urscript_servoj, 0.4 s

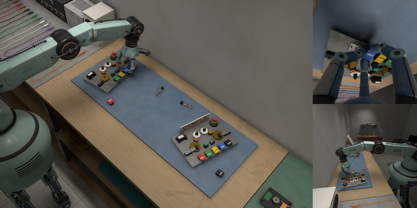R joints 98 78 29 6 85 161, -105 -661 900, 5 19 -98, -15 97 18, 18, tips 0 -6 146, 20 9 146, -21 10 145. Torso joints 310. Base. Camera -1044 129 2085, 43 -47 -77, -72 -69 2
servoj([1.7161, 1.3567, 0.5085, 0.1108, 1.4861, 2.8159])
rq_move(223)
set_thumb([0.000, -0.006, 0.146])
set_index([0.020, 0.009, 0.146])
set_middle([-0.021, 0.010, 0.145])
set_torso([0.310])
set_base([0.000, 0.000, 0.0000])

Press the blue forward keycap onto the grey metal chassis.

servoj([1.7156, 1.3606, 0.5091, 0.1105, 1.4812, 2.8160])
rq_move(249)
set_thumb([0.000, 0.000, 0.142])
set_index([0.007, 0.004, 0.140])
set_middle([-0.007, 0.005, 0.139])
set_base([0.000, 0.000, 0.0001])
